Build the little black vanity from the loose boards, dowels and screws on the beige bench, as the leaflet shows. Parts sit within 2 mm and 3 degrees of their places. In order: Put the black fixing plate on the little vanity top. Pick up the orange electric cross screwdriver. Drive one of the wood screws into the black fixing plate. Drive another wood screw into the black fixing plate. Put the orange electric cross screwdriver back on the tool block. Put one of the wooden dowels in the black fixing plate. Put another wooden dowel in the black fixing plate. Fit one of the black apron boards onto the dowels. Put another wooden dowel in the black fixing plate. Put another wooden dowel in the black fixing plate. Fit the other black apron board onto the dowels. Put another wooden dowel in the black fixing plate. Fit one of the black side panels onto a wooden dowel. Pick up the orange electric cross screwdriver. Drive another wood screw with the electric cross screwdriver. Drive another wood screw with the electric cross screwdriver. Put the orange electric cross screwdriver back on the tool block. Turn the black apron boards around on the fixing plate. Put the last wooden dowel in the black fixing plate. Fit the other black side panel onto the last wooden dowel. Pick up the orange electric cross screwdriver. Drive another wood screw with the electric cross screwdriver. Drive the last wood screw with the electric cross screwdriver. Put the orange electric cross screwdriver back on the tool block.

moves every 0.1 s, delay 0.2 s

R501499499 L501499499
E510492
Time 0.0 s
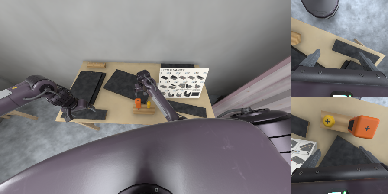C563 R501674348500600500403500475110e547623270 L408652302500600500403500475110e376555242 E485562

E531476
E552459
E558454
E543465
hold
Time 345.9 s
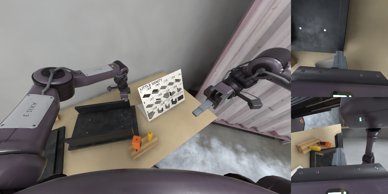C551 R549583296421542456463409480000e631547253 L465654368500600499484501599000e430557309 E500550

L458491489
L450496489
L446500489
L446501490
L446500490e476496484
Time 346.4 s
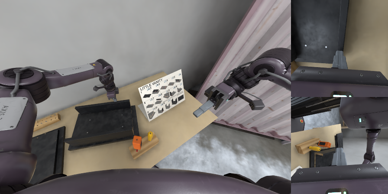C551 R550583295421542456463409479000e632548252 L444650364500600500484500599000e414553303 E500550

L446499489e478496484
L446499489e479499484
L446500489e482500485
L446500489e486499487
L447500490e488499489
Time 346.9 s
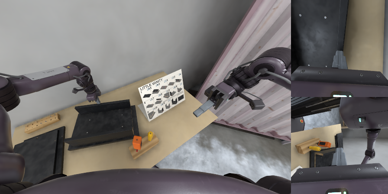C551 R550582295421542456463409479000e632547252 L414649359500600500484500599000e398551293 E500550

L448500490
L451501490
L462503492
L474506494
L487507497
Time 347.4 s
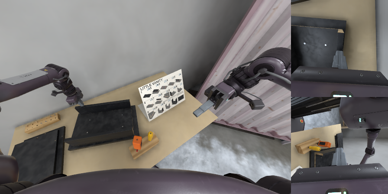C551 R550582295421542456463409479000e632548252 L386650354501600500484500599000e391551286 E500550

L497506498
L501503499
hold
hold
hold
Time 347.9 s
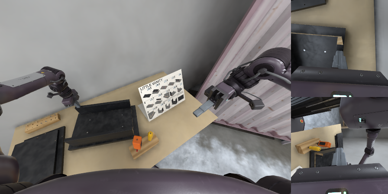C551 R549582295421542456463409479000e632548253 L381653353500600500484500599000e391553286 E500550

L501503499
L501506499
L501509499
L501512499
L501515499
L501517499
L501517499
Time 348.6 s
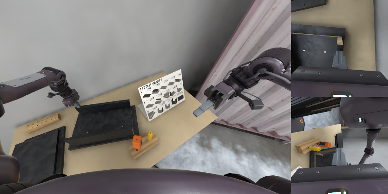C551 R549583296421542456463409479000e632548254 L380653354499600500484500599000e391554287 E500550

L501518499
L501519499
hold
L502520499
hold
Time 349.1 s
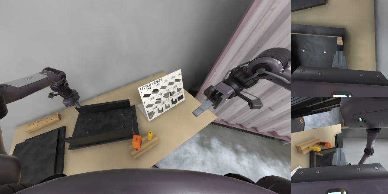C551 R549583297421542456463409479000e631548255 L380654355500600500484500599000e391555289 E500550

hold
L502514499
L502507499
L502497499
L502486499
L501476498
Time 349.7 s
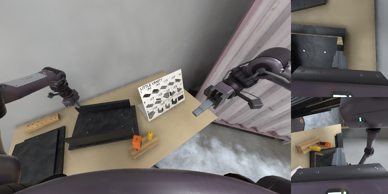C551 R549583296421542456463409479000e632547254 L380653354500600499484501599000e392554287 E500550

L502473496
L501480496
L500489498
L501496500
hold
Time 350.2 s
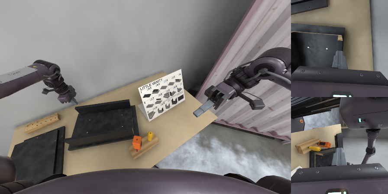C551 R550582295421542456463409479000e632548253 L381643353500600500484500599000e389549284 E500550

hold
L500499498
hold
hold
hold
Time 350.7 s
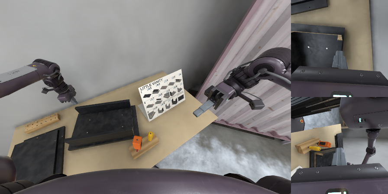C551 R550582295421542456463409479000e632548252 L381643353500600500484500599000e389549283 E500550

hold
hold
L500499498
hold
hold
B501502503
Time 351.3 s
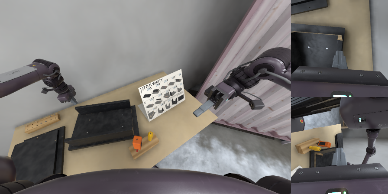C551 R550582295421542456463409479000e632548252 L381643353500600500484500599000e389549283 E500550

B505509513
B510520527
B515530542
B519539553
B522546562
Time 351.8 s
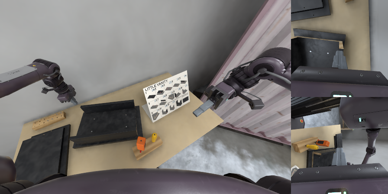C551 R549583296421542456464409479000e632548251 L380642354499600500484500599000e389549285 E500550

B523550568
B523552571
B523552571
B522550568
B520544562
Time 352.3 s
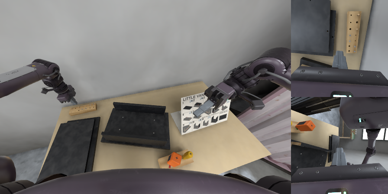C551 R550582295421542455463409480000e636548246 L381643352500600499484501599000e394549284 E500550

B518538553
B515530542
B510520528
B505510514
hold
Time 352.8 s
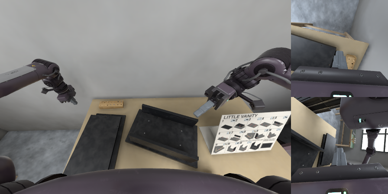C551 R550582295421543455463410479000e636548249 L382643352501600499484501599000e392549282 E500550

hold
hold
hold
hold
hold
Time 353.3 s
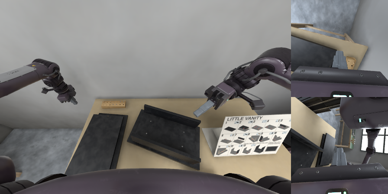C551 R549582295421542456463409479000e631548253 L381642353500600500484500599000e388549283 E500550

hold
hold
hold
R501501499501500500536 L502499499500500500536
R504507502503498498500 L509499499500501499500
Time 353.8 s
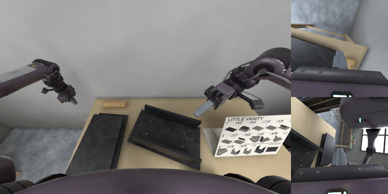C551 R550582295421542456463409479000e632548252 L381643353500600500484500599000e389549283 E500550

R508515505505496495500e494488515 L519500499500502498500
R514527510510493491500e491480520 L532499499500503497500
R519538514514490488500e488474523 L545499499500505496500
R523545517516488486500e487477524 L553499499500506495500
R526547519518488485500 L555499499499506495500
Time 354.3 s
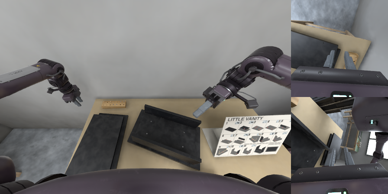C551 R554592299430555455456417466030e631543257 L392643353504600499488501599034e389549283 E500550

R526547519518488485500 L556499499499506495500
R526547519518487485500 L556499499500506494500
R526547520519487485500 L556499499500506494500
R525545521519488485500 L555499499499506495500e516501517
R525545521519488485500 L556499499500506495500e517500517
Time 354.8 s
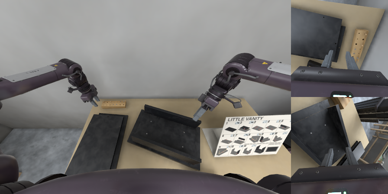C551 R568618310459584465450447431036e625537267 L422643353513599498500502600036e392549286 E500550

R525545522518488485500e496509511 L556498500500506494500e518502517
R523542521517489485500e499518509 L555499499499506494500e521504518
R520537519516490487500e501519505 L555499499500506494500
R515528514513492490500e501516503 L555499499500506494500
R509518509509495493500e502514501 L555499498500506495500
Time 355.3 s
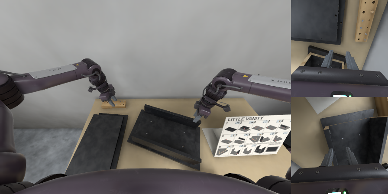C551 R582642322491599489459487410036e624541271 L453642353523597494511503599036e400550294 E500550

R504508504505498497500 L554499498500506495500
L554499499499506494500
L554498500500506494500
R499499499500500500500 L554499499500506495500
L554499499500506495500
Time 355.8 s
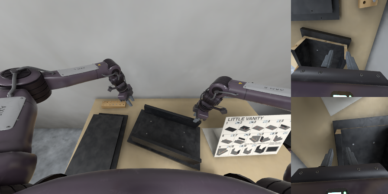C551 R586649326500600500465500406036e624547271 L484642353532594490523502597036e414553303 E500550

L552500499500506494500
L543506498500505495500e535506509
L533512498500504497500
L519515499500502498500
L507514499
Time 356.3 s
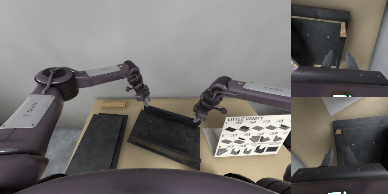C551 R585650326500600500465500406036e624547271 L511644352538591486534501594036e433557309 E500550

L500508499
hold
hold
hold
hold
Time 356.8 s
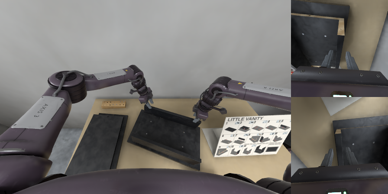C551 R585650326500600500465500406036e624547272 L515650352539591485535500594036e439561310 E500550

hold
L498499499
L497499499
R499498499
hold
R500499499
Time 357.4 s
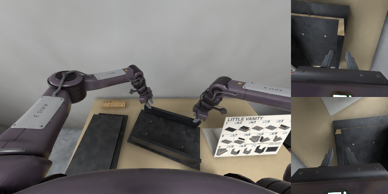C551 R585650326500600500465500406036e624547272 L515649352539591485535500594036e438561310 E500550

hold
R499501499 L499501498
R498504499 L499505498
R498510498e497510506 L498510498
R498516497e498514505 L498516498501501499500
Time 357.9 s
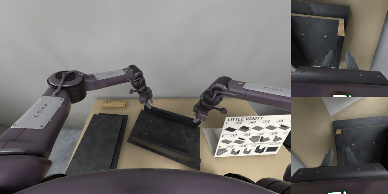C551 R586650326500600500465500406036e624547272 L514650352539591485535500594036e438561310 E500550

R498519497 L499520498
R498518499 L499519498
R499514499 L499515499
R499509498 L499509498
R499504499 L499504498
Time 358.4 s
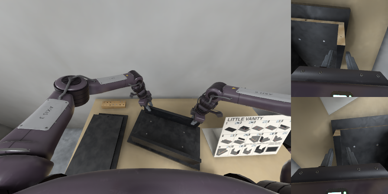C551 R585659326500600500465500406036e623552273 L514659352540591485536499593036e440566309 E500550

hold
hold
R499499499500500500464 L499499499500500500464
hold
hold
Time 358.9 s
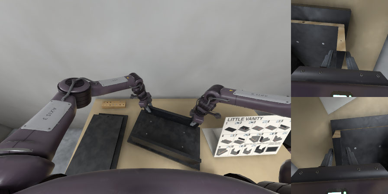C551 R585662325500600500465500406036e623553274 L514662352540590485536499593036e441567309 E500550

hold
hold
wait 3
R498498499500499500500 L498498499500499500500
R498497503500498500500 L497497500500498500500
R497497509500497500500 L495497502500497500500
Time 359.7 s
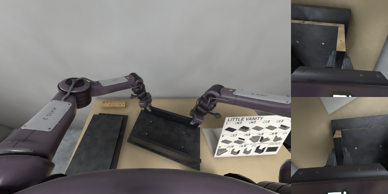C551 R585662326500600500465500406018e623553274 L514662352540591485536500593018e441567309 E500550

R496497516500495499500 L493497504501495500500
R496497521500493499500 L491497507501494500500
R496497525500493500500 L491497508500493499500
R496497528500492500500 L491497509500492499500
R495497530500491499500 L490497509501492499500
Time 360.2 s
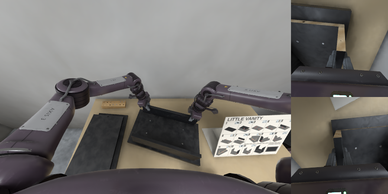C551 R584662333500600500472500404018e620553279 L512662354541591488528500596018e439568309 E500550

R493497531500491499500e475499526 L489497509501491499500
R493497532500491499500e474499527 L489497509500491500500
R492497533500490499500e471502526 L490497509500491500500
R492497532501490499500e470502524 L490497508501491500500
R492497530501491499500 L491497507501491500500
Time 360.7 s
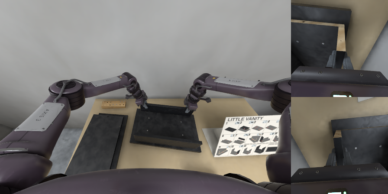C551 R581662350500600500488500401018e609553290 L507662359542591495512500599018e434569308 E500550

R492497529500491499500 L492497507500492500500
R492497525500492499500 L493497506500493500500
R492497522501493499500 L493497505501493500500
R493497518501494499500e474511512 L494497503501494500500
R494497514500495499500e475514510 L496497502500496500500
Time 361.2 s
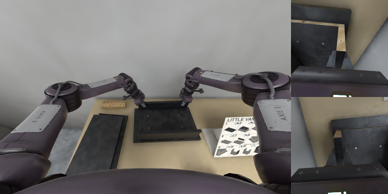C551 R578663366500600500504500400018e594556301 L502663363542591502496500600018e430571306 E500550

R496497508500497499500e480509507 L497497501501497499500e501500501
R497497504501498499500
R499497500
R500497497500500499518 L501497499501501500518
R500497496
